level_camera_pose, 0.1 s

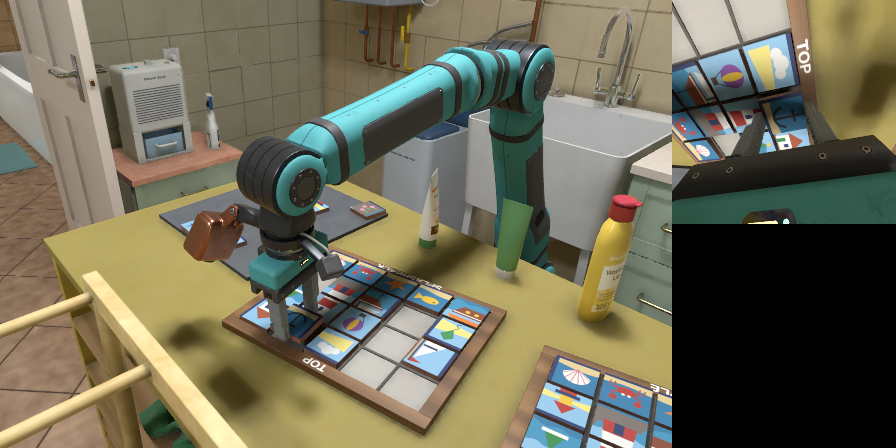R -52 467 593, 5 100 7, -58 8 -81, 54. Camera 507, 0 47 88, 100 -1 0
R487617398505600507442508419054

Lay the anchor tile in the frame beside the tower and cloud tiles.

R487618399504600506441508420046
